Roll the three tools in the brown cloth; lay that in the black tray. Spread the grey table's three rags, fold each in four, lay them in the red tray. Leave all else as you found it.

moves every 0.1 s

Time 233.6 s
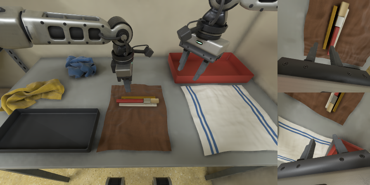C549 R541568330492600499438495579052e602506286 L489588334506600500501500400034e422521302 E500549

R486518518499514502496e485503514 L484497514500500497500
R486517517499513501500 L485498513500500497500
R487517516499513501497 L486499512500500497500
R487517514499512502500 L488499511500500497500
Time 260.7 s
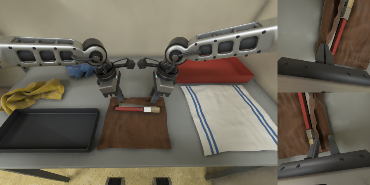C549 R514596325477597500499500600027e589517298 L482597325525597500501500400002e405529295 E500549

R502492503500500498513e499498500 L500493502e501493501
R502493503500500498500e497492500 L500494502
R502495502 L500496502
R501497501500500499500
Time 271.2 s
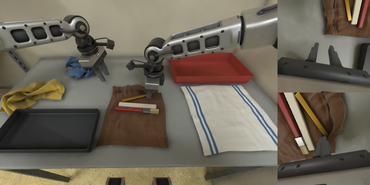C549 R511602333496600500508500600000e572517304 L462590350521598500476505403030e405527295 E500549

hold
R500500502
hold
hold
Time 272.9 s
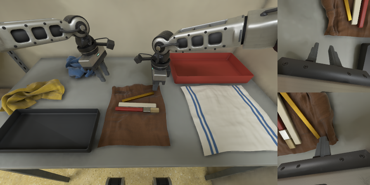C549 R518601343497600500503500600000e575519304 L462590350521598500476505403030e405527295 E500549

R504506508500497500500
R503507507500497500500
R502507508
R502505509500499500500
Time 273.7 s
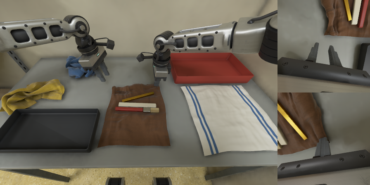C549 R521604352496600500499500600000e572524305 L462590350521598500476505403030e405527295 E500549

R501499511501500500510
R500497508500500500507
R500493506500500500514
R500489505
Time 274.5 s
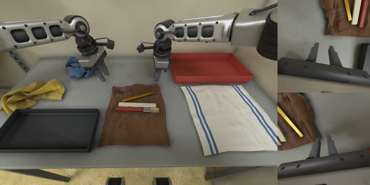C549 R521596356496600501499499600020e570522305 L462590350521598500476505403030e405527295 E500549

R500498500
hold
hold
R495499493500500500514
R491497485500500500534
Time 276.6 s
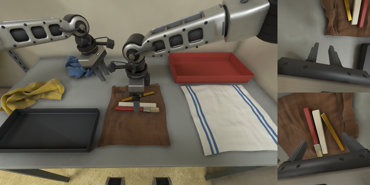C549 R498596324500600500499500600102e562513305 L462589350521598500476505403030e405527295 E500549

R500512500
R500514500
R500513500
R500511500e496503501
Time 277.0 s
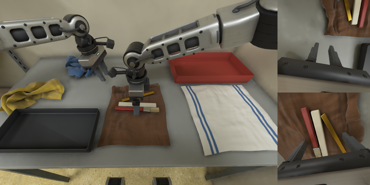C549 R498601324500600500499500600105e561516306 L462589350521598500476505403030e405527294 E500549

R500506500
hold
hold
R500500501500500500496
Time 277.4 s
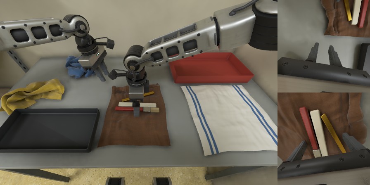C549 R498603324500600500499500600105e560516306 L462589350521598500476505403030e405527295 E500549

R500500502
R500500502500500500496
hold
R500500501500500500496
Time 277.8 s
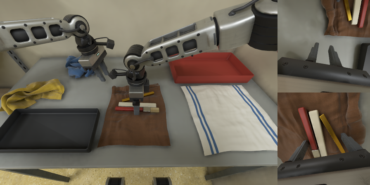C549 R498603324500600500499500600093e560517306 L462589350521598500476505403030e405527295 E500549

R500500501
R500500501500500500496
R500500501
R500500502500500500496
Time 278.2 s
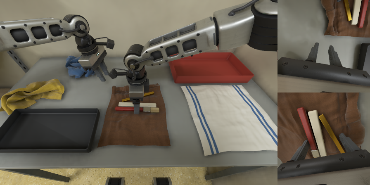C549 R498603325500600500499500600085e560517306 L462589350521598500476505403030e405527295 E500549

hold
R500500501500500500496
R500500501
R500500501500500500496
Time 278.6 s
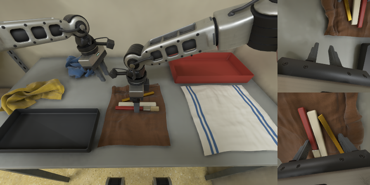C549 R498603326500600500499500600077e560517306 L462589350521598500476505403030e405527295 E500549

hold
R500500500500500500496
hold
R500500500500500500496
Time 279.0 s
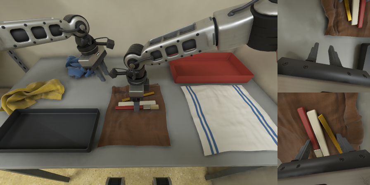C549 R498603326500600500499500600069e560517306 L462589350521598500476505403030e405527295 E500549

hold
R500500500500500500496
hold
R500500500500500500496
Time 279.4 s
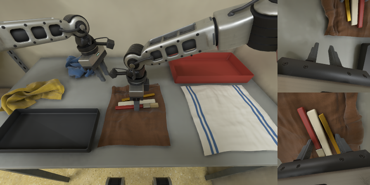C549 R498603326500600500499500600061e560517306 L462589350521598500476505403030e405527295 E500549

hold
R500500500500500500496
hold
R500500500500500500496
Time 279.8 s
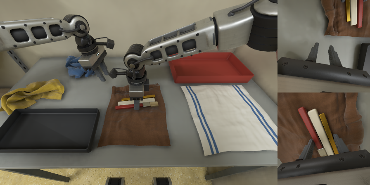C549 R498603326500600500499500600054e560517306 L462589350521598500476505403030e405527295 E500549

hold
hold
R500500501500500500506
hold
R500500500
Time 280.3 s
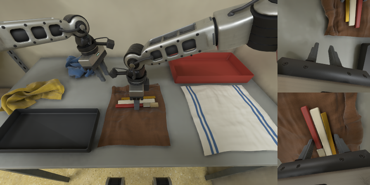C549 R498603326500600500499500600060e560517306 L462589350521598500476505403030e405527295 E500549

hold
R500500500500500500507
hold
R500500500
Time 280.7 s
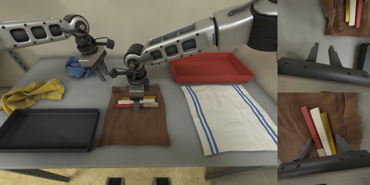C549 R498603326500600500499500600067e560517306 L462589350521598500476505403030e405527295 E500549

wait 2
R500495500500499500500 L500500500501502501500
R501489500500498500496 L500500500501503501500
R501485501500497500500 L500500500501505501500
R501484501500497500500 L500500500501505501500
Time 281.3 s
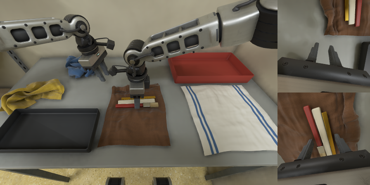C549 R498599326500600500497500600063e561515305 L462589350520598500472506404030e405527295 E500549

R501485501500497500500 L500500500501506501500
R502488501500496500495 L500500500501507501500
R504491502500494500500 L500500500501508501500
R506494504500493500496 L500500500502508501500
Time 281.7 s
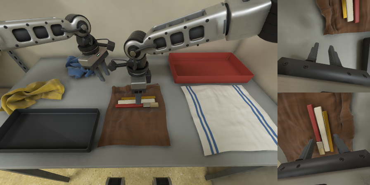C549 R499594326500600500490500600058e563513305 L462589350519598500462507408030e406527295 E500549

R508496506500491500500 L501500500502509501500
R511497508500488500496 L502500500502511502500
R514497510500486500500 L503501499502512502500
R516497512500485500495 L503501499502513502500
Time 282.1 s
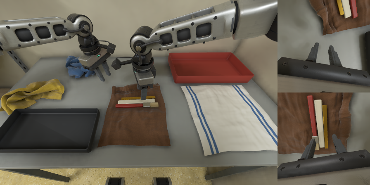C549 R503592330500600500474500597050e567513304 L463589349516599500448509415030e406527296 E500549

R517497513500484500500 L503501499502513502500
R517497513500482500496 L504501499502514502500
R517498514500481499500 L504501499502514502500
R516498514500481499497 L505501499502514503500
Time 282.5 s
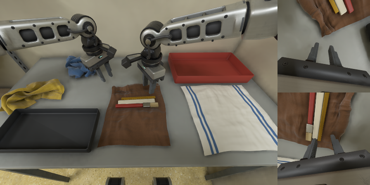C549 R511591335500600500450500587041e572514304 L465590349514599500432510427030e408527297 E500549

R514499514500482500500 L505501499502514503500
R513499513500482500500 L505501499502514502500
R511499512500482500500 L504501499501514502500
R507499511500482500496 L504501499501513502500e506496503
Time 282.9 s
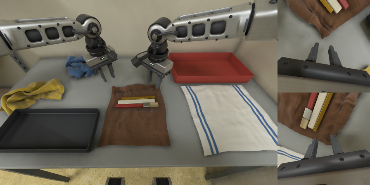C549 R516591341500600500429500570038e575516303 L467590349510599500418508443030e410527298 E500549

R505500510500483500500 L505502499501513502500
R503502510500483500500 L506502499501513502500
R502504510500482500500 L505503499501513502500
R502504510500482500497 L506503499501514502500
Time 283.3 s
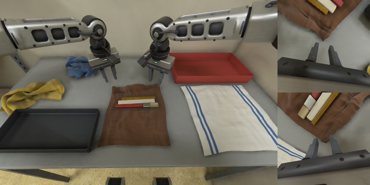C549 R518592345500600500413500550034e574519304 L469591348507600500408507460030e413526299 E500549

R502504509500482500500 L507504499501514503500
R501506509500482500500 L508504499501513503500
R501507508500482500500e495502501 L508504499500513502500
R501506508501482500500e496502501 L507504499500513502500
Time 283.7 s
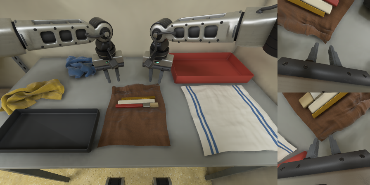C549 R518594349500600499403500525031e572521305 L472593348503600500402503480030e416527301 E500549

R501505508501484500500 L506504499500512502500
R501505507500486500497 L506504499500510502500
R501505505500488500500 L505503499500509501500
R501504504500491500500 L504502499501507501500
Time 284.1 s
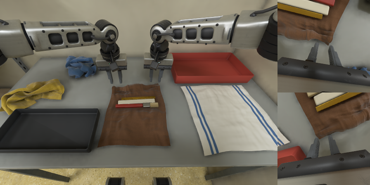C549 R519596352500600500400500504028e571523305 L474594347501600500400501496030e419527302 E500549

R501502503500495500500 L502501500501504501500
R500500501500498500500 L501501500
L500500500
hold
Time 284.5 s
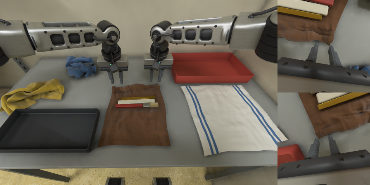C549 R519597352500600500400500499028e570523305 L475595347500600500400500499030e420527302 E500549

L500500500
R500503500 L500504500
R500507500 L500508500
R500510500 L500512499
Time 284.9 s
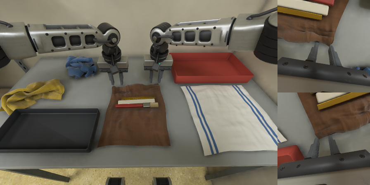C549 R519598353500600500400500499028e570524305 L475597347500600500400500499030e420528302 E500549

R500511499 L500513499
R500512499 L500514499
R500512499 L500514499
R500510500 L500512499500500500497
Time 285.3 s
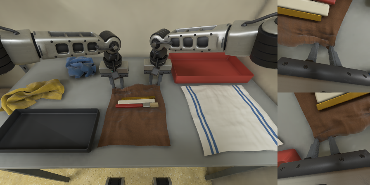C549 R519603352500600500400500499028e570527306 L475603347500600500400500499030e420531302 E500549

R500508500 L500509499500500500508
L500505499
hold
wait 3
R500504499500500500493 L500503500499500500493
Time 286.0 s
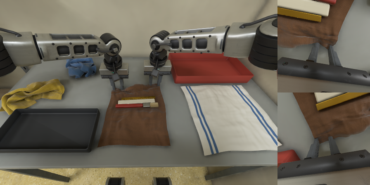C549 R519604352500600500400500499028e570528306 L475604347500600501400500499028e421532302 E500549

hold
hold
R501504500
R501504500499500500494 L500503499500500499494
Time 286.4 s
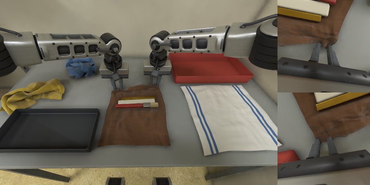C549 R519604352500600501400500499021e570528306 L475604347500600500400500499021e421532303 E500549

hold
hold
hold
R500504500500500500492 L500503500499500500492
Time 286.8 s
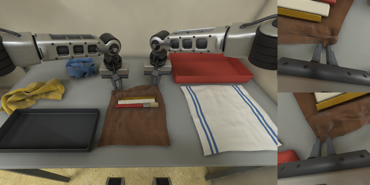C549 R519604352500600500400500499015e570528306 L475604347500600501400500499015e420532302 E500549

R500504500500500500492 L500503500499500500492
R503504500500500499503 L498504500499500501503
hold
R502504500500500499495 L498504499500500501495
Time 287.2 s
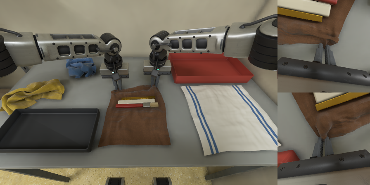C549 R518604352499600500400499499008e570528306 L476604347501600500400501499009e421532303 E500549

R502504500
L497504500
hold
hold
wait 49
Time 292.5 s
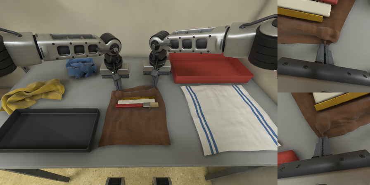C549 R518604352499600500400499499002e570528306 L476604347501600501400501499002e421532303 E500549

R503499499 L498499499
R502495497 L499495499
R501489496 L500490499
R500486495 L500486499
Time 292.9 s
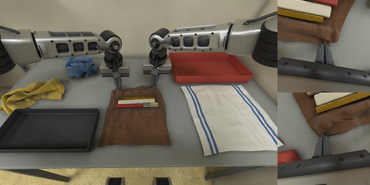C549 R518601351500600500400500499002e570526305 L476601346500600500400500499002e421531302 E500549

R500485495 L500484499
R500485494 L501485498
R500485491501500500500 L501486496501500500500
R500486489503500500500 L500485493503500500500
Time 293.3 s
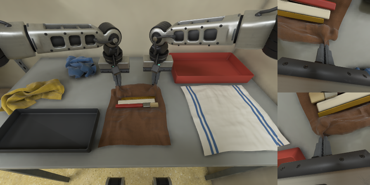C549 R518595347500600502400500499002e573522305 L477595345500600502400500499002e420528302 E500549

R500486487505500500500 L499485490505500500500
R500487485506500500500 L500487488506500500500
R500489485507500500500 L500490486507500500500
R500492485508500500500 L500492486508500500500
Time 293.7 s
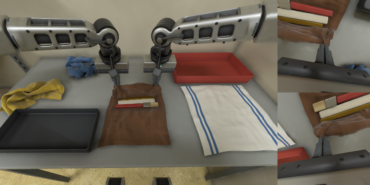C549 R518590341500599511400500499002e578516302 L477590340500599511400500499002e415524300 E500549

R500495485508500500500e509487494 L500495486508500500500e490490494
R500497485507500500500e506488495 L500497486507500500500
R500498486507500500500 L500498486507500500500
R500499486507500500500 L500499486508500500500
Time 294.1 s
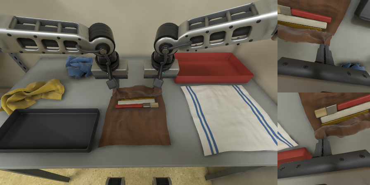C549 R518588335500597523400500499002e582512300 L477588334500597523400501499002e410520297 E500549

R500500486508500500500 L500500485508500500500
R500500486508500500500 L500500486508500500500
R500501487508500500500 L500501487508500501500
R501503487508500500500 L500502487507500501500
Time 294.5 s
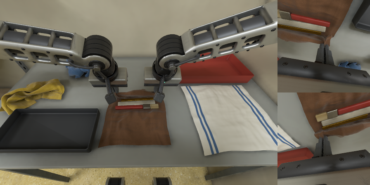C549 R518589329499594534400500499002e584509299 L477588328500594534400500499002e408520296 E500549

R501504487508500500500 L500504487507500500500
R500506488508500500500 L500506488508500500500
R500507489507500499500 L500508488508500500500
R500508489507500500500 L500509489507500500500
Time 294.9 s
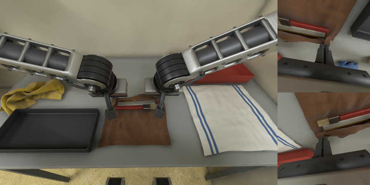C549 R518591324500589545400500499002e583510299 L477591323500589545400500499002e408521296 E500549

R500509490507500500500 L500508490507500500500
R500509490507500500500 L500509490507500500500
R500509491506500500500 L500510491506500500500
R500510491506500500500 L500510491506500501500
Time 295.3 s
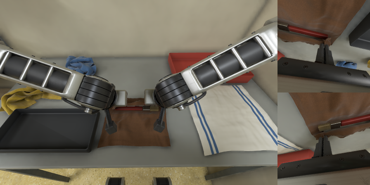C549 R518595320499585553400500499002e581513301 L477595319500585553400501499002e409525297 E500549

R500509493505500500500 L500509493505500501500
R500507494504500499500 L499507494504500500500
L500504497
R500502499
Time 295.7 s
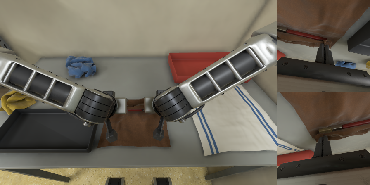C549 R518597318500582557400500499002e579516302 L477597317500582557400500499002e410528298 E500549

hold
hold
R500501498 L500501498
R500503495 L500503496
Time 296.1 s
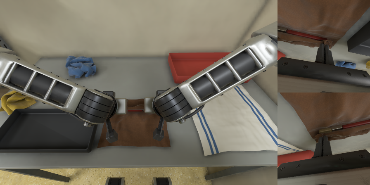C549 R518598318500582557400500499002e578516302 L477598316500582557400500499002e411528298 E500549

R500505494 L500505494
R500505494 L500504495
R500504496 L500503497
hold
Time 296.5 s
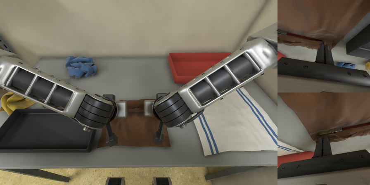C549 R518599316500582558400500499002e577517303 L477599315500582557400500499002e411529298 E500549

hold
hold
R500502498499500501510 L500500500500500500507
R500502498499500501516 L500500499500500500516
R500501499500500500500
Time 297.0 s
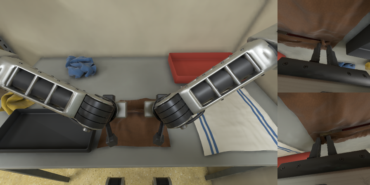C549 R518599315499582557400500499018e578518303 L477599314500582557400500499018e411529298 E500549

R500499498500500500504 L500499498500500500504
R500497496499500500500 L500497497499500500500
R501494495498500500503 L500494495498500500500
R501491493496500500500 L500491493496500500500
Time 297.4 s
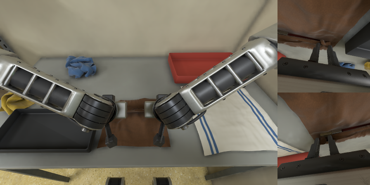C549 R518598314499583556400500499025e578517302 L477598313500583556400500499022e411528298 E500549

R501489491494500500500 L499489491494500500504
R501489490493500500500 L499489490493500500500
R501491489493500500500 L499491489493500500500
R501494488492500500500e504490496 L499494488492500500500
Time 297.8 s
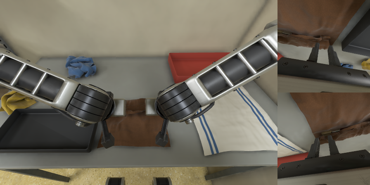C549 R518594310499588548400500499025e581513301 L477593309500588548400500499026e409525297 E500549

R501495487491500500503 L498496487491500500500
R501496485491500500500 L497496485491500500500
R501497483490500500500 L497497483490500500500
R502497482490500500500 L496497483490500500500
